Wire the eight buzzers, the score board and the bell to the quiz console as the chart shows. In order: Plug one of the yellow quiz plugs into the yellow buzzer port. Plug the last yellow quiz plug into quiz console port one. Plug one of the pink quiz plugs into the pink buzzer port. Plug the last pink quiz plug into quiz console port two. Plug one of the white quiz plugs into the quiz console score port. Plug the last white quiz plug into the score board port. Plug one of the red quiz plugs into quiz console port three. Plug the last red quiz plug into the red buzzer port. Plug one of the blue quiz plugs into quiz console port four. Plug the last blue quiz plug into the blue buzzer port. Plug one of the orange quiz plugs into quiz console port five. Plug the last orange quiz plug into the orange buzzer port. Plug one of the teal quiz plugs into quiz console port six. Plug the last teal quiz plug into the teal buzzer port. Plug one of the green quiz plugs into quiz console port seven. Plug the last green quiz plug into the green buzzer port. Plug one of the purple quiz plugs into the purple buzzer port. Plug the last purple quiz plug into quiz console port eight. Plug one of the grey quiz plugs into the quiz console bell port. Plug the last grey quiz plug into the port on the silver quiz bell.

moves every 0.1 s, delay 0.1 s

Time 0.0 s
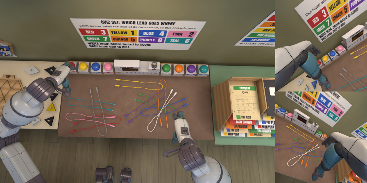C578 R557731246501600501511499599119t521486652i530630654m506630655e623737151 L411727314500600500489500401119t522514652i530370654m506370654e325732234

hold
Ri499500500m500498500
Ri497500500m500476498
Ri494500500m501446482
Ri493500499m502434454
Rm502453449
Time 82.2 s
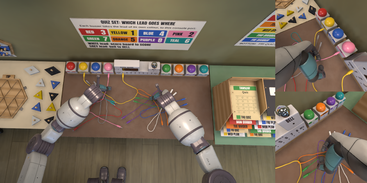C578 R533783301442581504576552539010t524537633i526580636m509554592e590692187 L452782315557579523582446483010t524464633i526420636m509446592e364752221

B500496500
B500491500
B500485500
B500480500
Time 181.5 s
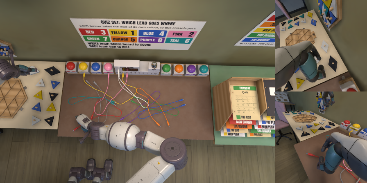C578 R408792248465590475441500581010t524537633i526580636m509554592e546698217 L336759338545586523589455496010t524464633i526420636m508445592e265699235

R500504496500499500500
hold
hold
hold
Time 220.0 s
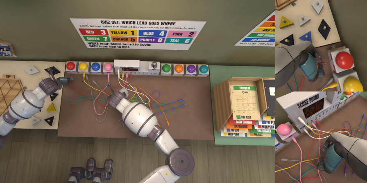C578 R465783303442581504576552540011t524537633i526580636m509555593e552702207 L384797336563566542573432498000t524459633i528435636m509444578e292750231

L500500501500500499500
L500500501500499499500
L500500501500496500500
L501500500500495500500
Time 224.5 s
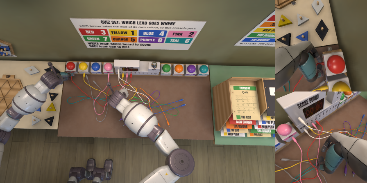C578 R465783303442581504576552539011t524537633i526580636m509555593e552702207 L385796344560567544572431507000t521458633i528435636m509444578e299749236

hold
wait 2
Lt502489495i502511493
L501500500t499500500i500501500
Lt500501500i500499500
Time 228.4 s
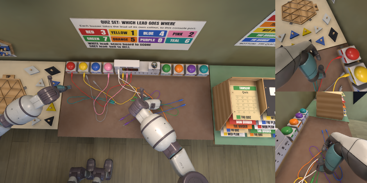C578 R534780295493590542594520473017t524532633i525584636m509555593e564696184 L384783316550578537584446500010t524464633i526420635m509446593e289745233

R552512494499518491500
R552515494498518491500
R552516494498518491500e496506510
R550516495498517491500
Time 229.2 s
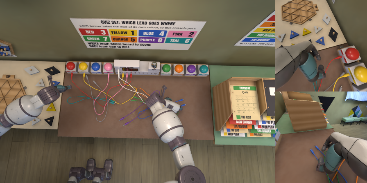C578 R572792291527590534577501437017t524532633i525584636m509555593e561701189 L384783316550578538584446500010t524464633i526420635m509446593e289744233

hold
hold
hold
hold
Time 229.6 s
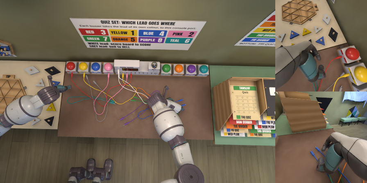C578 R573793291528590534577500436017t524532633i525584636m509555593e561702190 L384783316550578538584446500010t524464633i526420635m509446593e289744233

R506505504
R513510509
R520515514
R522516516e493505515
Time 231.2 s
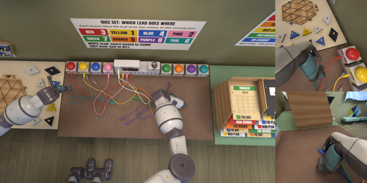C578 R581807300528590534577500437017t525533633i525584635m509555593e555708199 L384783316550578538584446500010t524464633i526420635m509446593e289745233

R499505501i500501500
R497504503
R497504505
R498505505t498497502
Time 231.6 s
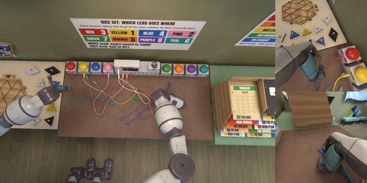C578 R581807301528590534577500436015t525534632i526585635m509555593e555709200 L384782316550578538584446500010t524464633i526420635m509446593e289745233

R500506503
R501506500
Rt499495503i500499501
Rt498495503
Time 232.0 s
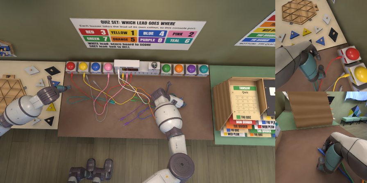C578 R581807301528590534577500436015t525534632i526584635m509555593e555709200 L384782316550578538584446500010t524464633i526420635m509446593e289745233

Rt498494503
hold
hold
R500505501t499500501i500497500
R500504502t499502501i500495500
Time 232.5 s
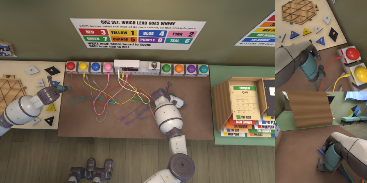C578 R581806301528590534577500436015t525533633i526583635m509555593e555709200 L384782316550578538584446500010t524464633i526420635m509446593e289745233

R500503502
Rt500503501i501495500
R501503500i501495500
Rt500502501i501495500
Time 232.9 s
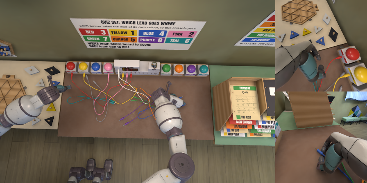C578 R581806301528590534577500437008t524537633i527575635m509555593e555709200 L384782316550578538584446500010t524464633i526420635m509446593e289745233

Rt500502500i500495500
Rt499503500i500495500
Rt499504500i500495500
R501503499i501495500
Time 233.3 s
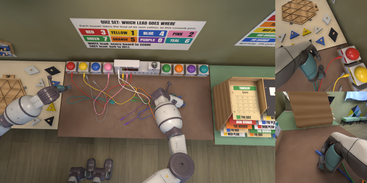C578 R581807302528590534577500437003t525540633i527570636m509555593e555709200 L384782316550578538584446500010t524464633i526420635m509446593e289744233

Rt500504501i501495500
Rt499500501i500499500
Rt499502499i500498498m500499499
Rt499503499i500498498m500499497
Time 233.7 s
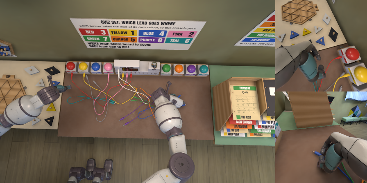C578 R581807301528590534577500437000t525541633i528567635m509554592e555709200 L384782316550578538584446500010t524464633i526420635m509446593e289745233

Rt500504499i501497499m500499496
Rt500504499i501496499m500500496
Rt500505499m500500496
Rt500506499i501495498m500500497
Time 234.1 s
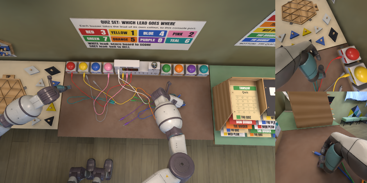C578 R581807301528590534577500437000t525541633i528566636m509554587e555709200 L384782316550578538584446500010t524464633i526420635m509446593e289745233

Rt500507498m500500497
R501502499i501494497m500501497
R501499499t500508497i501493496m500501497
R501495499
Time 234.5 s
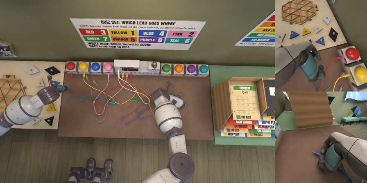C578 R581806301528590534577500437000t525542633i528566636m509555584e555709200 L384783316550578538584446500010t524464633i526420635m509446593e289745233

R501491500t501509496i501492496m500500497
R500485499t501508497i501493497m500500497e503491498
R499481498t500505498i500495498m500501497
R496475496t501505498
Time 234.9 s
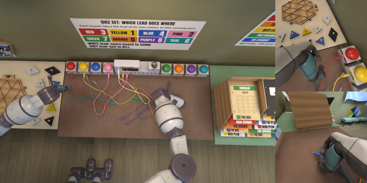C578 R581801301528590534577500436000t524542634i528566636m509555580e556705199 L384782317550578538584446500010t524464633i526420635m509446593e289744233

R492474491
R491474489t501506497m500500499
R492478490t501507497i501495497
R495486494t501508496i501494496
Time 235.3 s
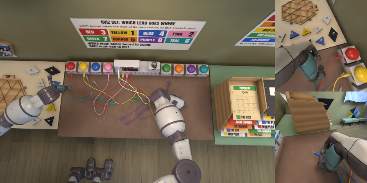C578 R577790297528590534577500437000t524542634i528566636m509556579e559702193 L384782316550578538584446500010t524464633i526420635m509446593e289744233

Rt501509496i501493496
R499500500t501506497i501496498
hold
hold
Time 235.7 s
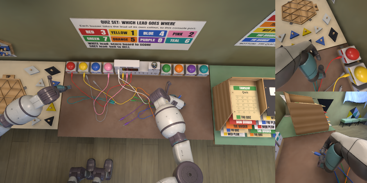C578 R577789297528590534577500437000t524542634i528566636m509556579e560701193 L384783316550578538584446500010t524464633i526420635m509446593e289744233

R502498510500499501500
R503499520500498501500e493501516
R503510526500497500500e489504522
R502523523t501507497
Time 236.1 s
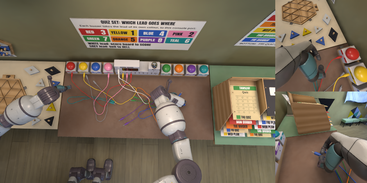C578 R578791304527590534579500439000t524542634i528566636m509556579e557702198 L384782316550578538584446500010t524464633i526420635m509446593e289744233

R502530518500498500500t501508496i501494497
R502530513t501509496
R501525507501499500500t501510495i501493496
R500520503i501492496
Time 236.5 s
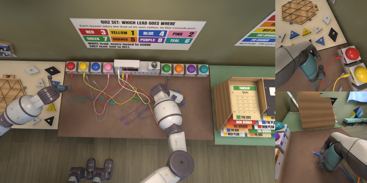C578 R578802309526590534580500440000t524542634i528566636m509556579e552708204 L384783316550578538584446500010t524464633i526420635m509446593e289744233

R500516501t502511494i502491495
R500514500t501508496i501494497
R499509500500499500500t501506497i501496498
hold
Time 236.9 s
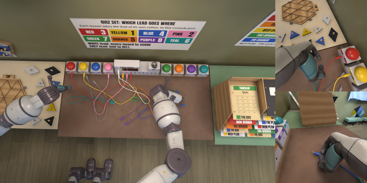C578 R578806309526590535580500440000t525543633i528566636m509556579e551710205 L384782316550578538584446500010t524464633i526420635m509446593e289744233

hold
Rt500503499i500497499
Rt499500500i500499500
Rt500499500i500501500
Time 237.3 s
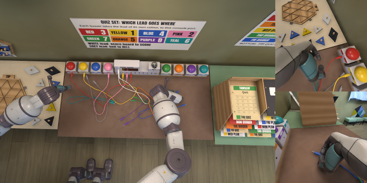C578 R578806309526590535580501440000t525542633i528567636m509556579e551710205 L384783316550578538584446500010t524464633i526420635m509446593e289744233

hold
Rt500498500i500501500
Rt499498500i499502500
Rt499494501i499506500m500500501
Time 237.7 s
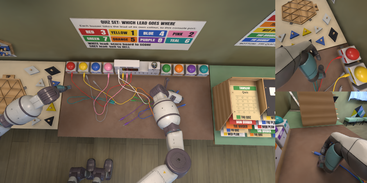C578 R578807309526590535580501440000t526542633i528568636m509556579e551710205 L384783316550578538584446500010t524464633i526420635m509446593e289744233

Rt499489501i498514499m500499506
Rt498487503i498516499m500498509
Rt498489501i498513499m500498509
Rt498492501i500502500m500500507
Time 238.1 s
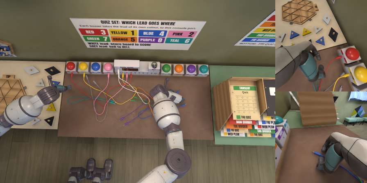C578 R578807309526590535580501440018t525531633i525585634m509553589e551710205 L384782316550578538584446500010t524464633i526420635m509446593e289744233

Ri501497501m500501505
Rt498497500i501495501
Rt498498500
Rt499499501
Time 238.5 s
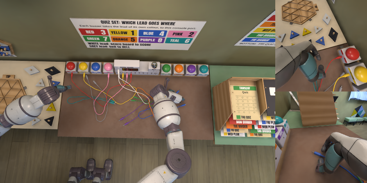C578 R578807309525590535580501440018t524529632i526580635m509555592e551710205 L384783316550578538584446500010t524464633i526420635m509446593e289744233

Rt500502501
Rt500503501
Rt500504501
Rt499504501
hold
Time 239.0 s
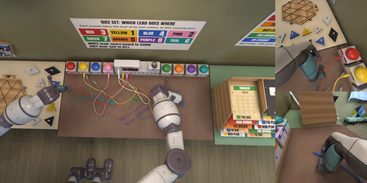C578 R578806309525590535580501440014t525533633i526580635m509555592e551710205 L384783316550578538584446500010t524464633i526420635m509446593e289744233

Rt499503499i500496498m500500499
R502503499t500506498i501493497m500499496
Rt500508497i501492497
Rt499501501i499504502m499500502
hold
